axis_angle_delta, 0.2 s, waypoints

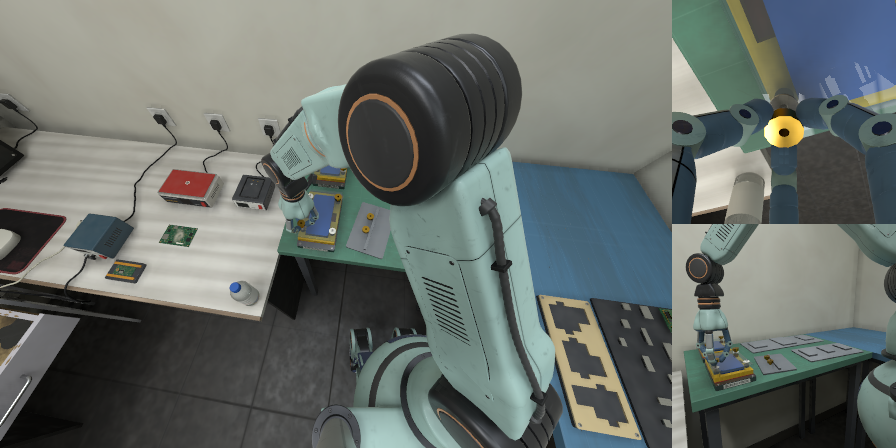R 381 315 899, 0 0 -100, -85 -52 0, 19, tips 0 -16 146, 15 9 147, -16 9 146. Base. Camera 39 210 1503, 49 0 -87, -1 -100 0

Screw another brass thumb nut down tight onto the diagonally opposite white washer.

position: 0.0 0.0 -0.2; rotation: -0.11 0.31 -0.94 0.1; gripper: 0.3; thumb: 0.0 0.9 -0.4; index: -1.1 -0.7 -0.5; middle: 1.2 -0.7 -0.6
